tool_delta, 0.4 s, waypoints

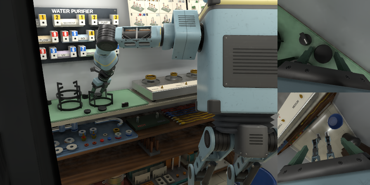R 549 234 1307, 0 100 0, 100 0 -2, 110. L -259 481 1380, -39 87 31, 62 0 79, 71. Base. Camera 1287, 0 33 95, 100 -1 0

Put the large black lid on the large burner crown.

R500500500 L500500500500500500483 B500500500
